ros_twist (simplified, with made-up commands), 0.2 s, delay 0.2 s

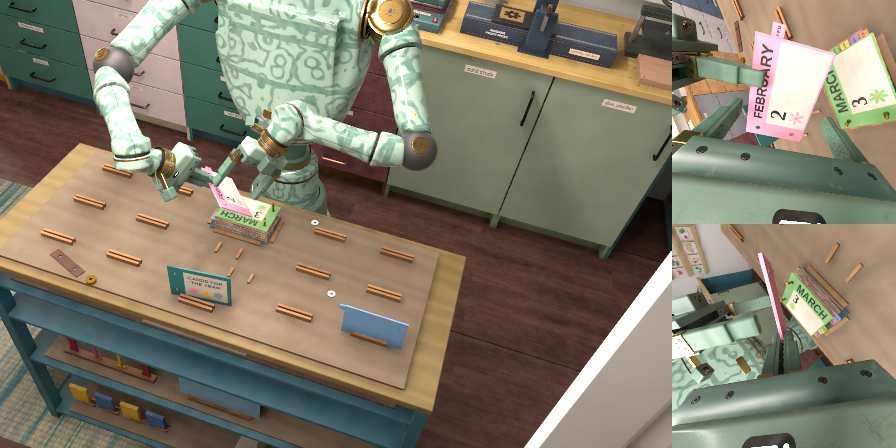R 409 -55 194, -55 53 -64, 46 -45 -77, 3. L 394 10 188, 46 -44 -77, -55 54 -64, 110. Base. Camera 1346 463 1166, -68 -15 -72, -31 95 10

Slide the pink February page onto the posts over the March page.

right_twist: {linear: {x: 0.000, y: 0.000, z: 0.000}, angular: {x: 0.00, y: 0.00, z: 0.00}}
right_gripper: {position: 0.000}
left_twist: {linear: {x: 0.007, y: -0.030, z: -0.020}, angular: {x: -0.02, y: 0.01, z: -0.07}}
left_gripper: {position: 0.110}
cmd_vel: {linear: {x: 0.000, y: 0.000}, angular: {z: 0.00}}
